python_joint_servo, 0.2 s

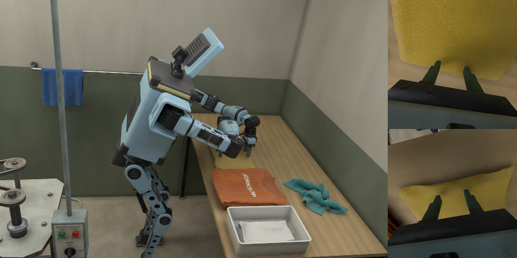R joints 87 13 -92 102 67 -88 87, 379 10 839, 0 0 -100, -5 100 0, 54. L joints 82 4 -69 62 57 -91 53, 555 14 839, 1 -2 -100, -2 100 -2, 55. Torso joints 460. Base. Camera -158 -1782 1981, 18 86 -47, 98 -14 11
right.servo_j([1.526, 0.222, -1.609, 1.774, 1.173, -1.530, 1.520])
right.gripper.move(0.054)
left.servo_j([1.427, 0.066, -1.199, 1.085, 0.987, -1.589, 0.931])
left.gripper.move(0.055)
torso.move(0.460)
base.move(0.000, 0.000, 0.000)

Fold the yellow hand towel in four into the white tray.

right.servo_j([1.508, 0.225, -1.622, 1.761, 1.151, -1.512, 1.511])
left.servo_j([1.410, 0.064, -1.204, 1.073, 0.975, -1.568, 0.926])
